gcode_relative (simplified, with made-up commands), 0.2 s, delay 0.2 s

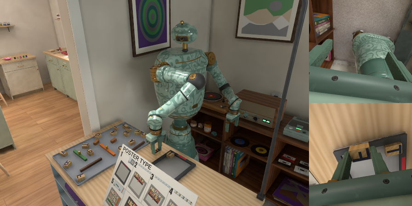R 260 -461 938, -1 0 -100, -4 100 0, 39. L 331 207 839, 0 0 -100, 0 -100 0, 110. Base. Camera 1048 -1099 1711, -70 57 -42, 64 76 -4

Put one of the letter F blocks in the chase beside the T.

T1 G91 G1 X19.1 Y25.7 Z-2.3 A0.0 B0.1 C0.5 S29.9
